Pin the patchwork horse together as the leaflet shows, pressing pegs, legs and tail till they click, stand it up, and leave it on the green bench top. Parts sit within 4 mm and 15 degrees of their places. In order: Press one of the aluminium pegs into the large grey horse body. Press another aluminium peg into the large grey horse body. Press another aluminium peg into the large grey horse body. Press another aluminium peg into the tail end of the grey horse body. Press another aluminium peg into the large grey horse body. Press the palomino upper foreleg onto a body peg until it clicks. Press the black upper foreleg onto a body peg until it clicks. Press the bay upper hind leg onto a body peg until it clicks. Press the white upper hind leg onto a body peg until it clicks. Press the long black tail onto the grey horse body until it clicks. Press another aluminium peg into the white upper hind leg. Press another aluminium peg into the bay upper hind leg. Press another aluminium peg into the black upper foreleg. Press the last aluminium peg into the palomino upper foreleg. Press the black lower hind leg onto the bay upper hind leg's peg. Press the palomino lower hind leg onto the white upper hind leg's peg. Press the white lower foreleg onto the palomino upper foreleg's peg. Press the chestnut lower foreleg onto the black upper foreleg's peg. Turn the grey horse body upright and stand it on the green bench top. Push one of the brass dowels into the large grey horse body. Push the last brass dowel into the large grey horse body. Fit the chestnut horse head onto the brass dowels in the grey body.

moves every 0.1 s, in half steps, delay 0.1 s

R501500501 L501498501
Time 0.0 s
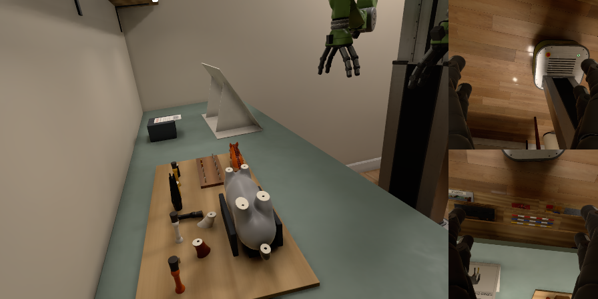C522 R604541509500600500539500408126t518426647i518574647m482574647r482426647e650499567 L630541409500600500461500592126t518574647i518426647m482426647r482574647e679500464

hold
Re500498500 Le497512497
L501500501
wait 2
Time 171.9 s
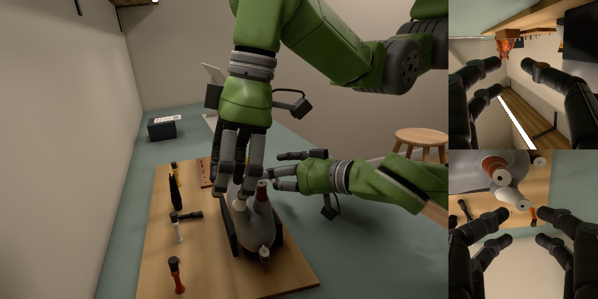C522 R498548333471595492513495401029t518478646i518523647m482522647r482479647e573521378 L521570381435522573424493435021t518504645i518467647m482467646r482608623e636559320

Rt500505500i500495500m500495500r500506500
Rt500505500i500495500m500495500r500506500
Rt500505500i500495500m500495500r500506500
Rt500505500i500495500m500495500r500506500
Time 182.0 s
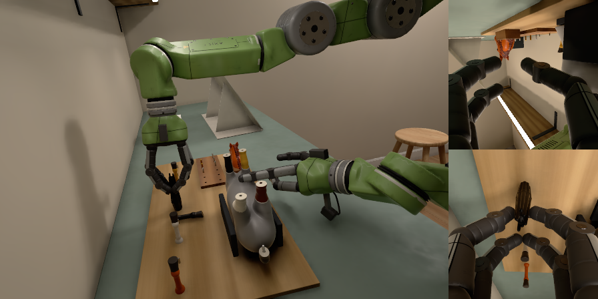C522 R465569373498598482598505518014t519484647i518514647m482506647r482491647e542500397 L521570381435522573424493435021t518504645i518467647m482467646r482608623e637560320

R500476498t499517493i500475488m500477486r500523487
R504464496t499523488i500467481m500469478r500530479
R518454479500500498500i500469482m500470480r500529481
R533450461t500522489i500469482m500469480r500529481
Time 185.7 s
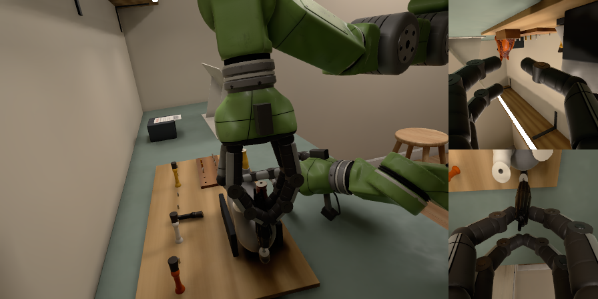C522 R509551320503598483599500516009t519487646i518512646m482504646r482494646e567510373 L521570381435522573424493435021t518504645i518467647m482467646r482608624e637560320

Ri498468482
R500502502i498468482
R500504502i498468482
R500506502i498468482
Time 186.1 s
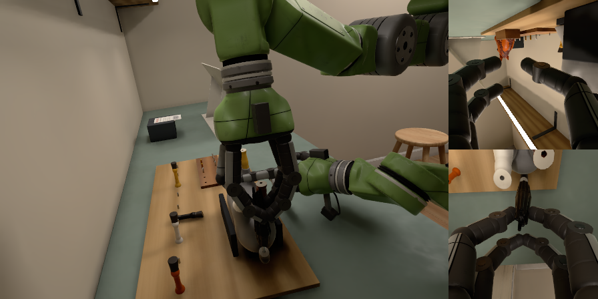C522 R509551321503598482598500517009t519487646i518512646m482504646r482494646e567511374 L521570381435522573424493435021t518504645i518467647m482467646r482608624e637560320

R500506500i498468482
R500506500i498468482
R500506500i498468482
R500506500i498468482
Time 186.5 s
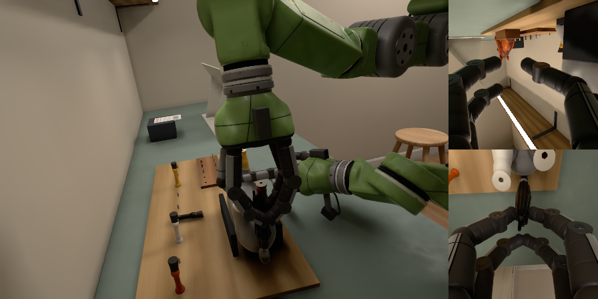C522 R509553321503598482598500517009t519487646i518512646m482504646r482494646e567512374 L521570381435522573424493435021t518504645i518467647m482467646r482608624e637560320

R498506500i498468482
R498508502i498468482
R500508502i498468482
Ri498468482
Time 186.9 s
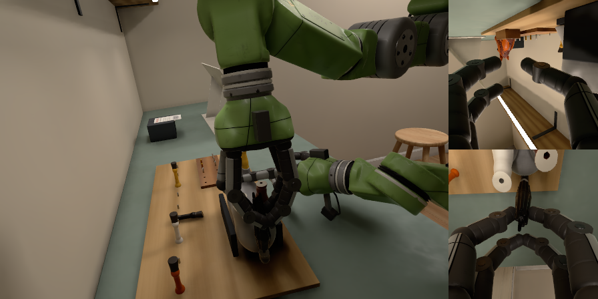C522 R509553321503598482598500517009t519487646i518512646m482504646r482494646e567512374 L521570381435522573424493435021t518504645i518467647m482467646r482608624e637560320

Rt500521490i498468482
Ri498468482
R500506502i498468482
R500500502i498468482
R500494502i498468482
R500488500i498468482
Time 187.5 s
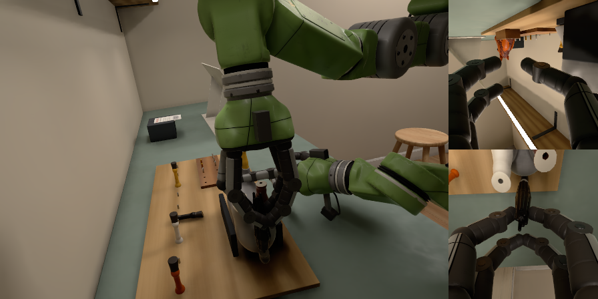C522 R509553321503598482598500517009t519487646i518512646m482504646r482494646e567512374 L521570381435522573424493435021t518504645i518467647m482467646r482608624e636560320

R500484500i498469482
R500488500i498469482
R500494502i498469482
Ri498469482
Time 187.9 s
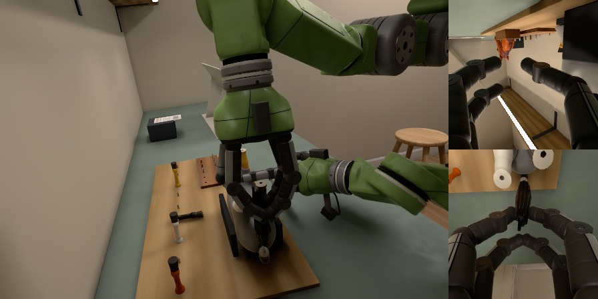C522 R509551321503598482599500517009t519487646i518512646m482504646r482494646e567511374 L521570381435522573424493435021t518504645i518467647m482467646r482608624e637560320

Ri498469482
R500500500i498469482
Ri498469482
Ri498469482
R498502500i498469482
R498506498500502500500i498469482
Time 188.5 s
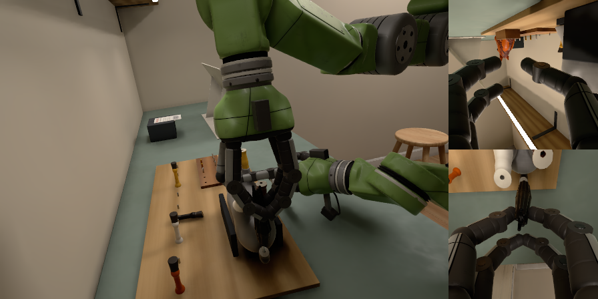C522 R509551321503598482598500517009t519487646i518512646m482504646r482494646e567511374 L521570381435522573424493435021t518504645i518467647m482467646r482608624e637560320

R498506498i498469482
R498506500i498469482
R498504500i498469482
R500506500i498469482
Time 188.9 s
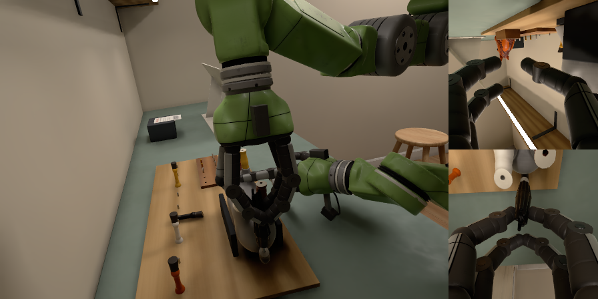C522 R508552321503598482599500516009t519487646i518512646m482504646r482494646e567511374 L521570381435522573424493435021t518504645i518467647m482467646r482608624e637560320

R500506500i498469482
R500506502i498469482
R500506502i498469482
R500508502i498469482
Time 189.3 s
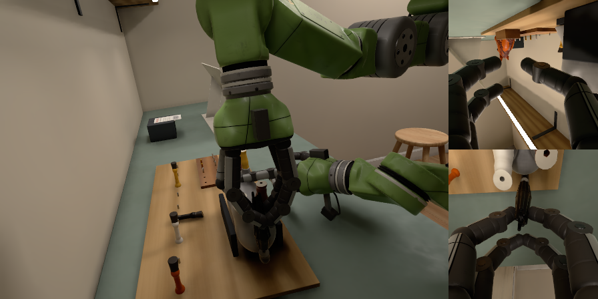C522 R508553321503598482599500516009t519487646i518512646m482504646r482494646e567512374 L521570381435522573424493435021t518504645i518467647m482467646r482608624e637560320

R500508500i498469482
R500510500i498469482
Ri498469482
Ri498469482
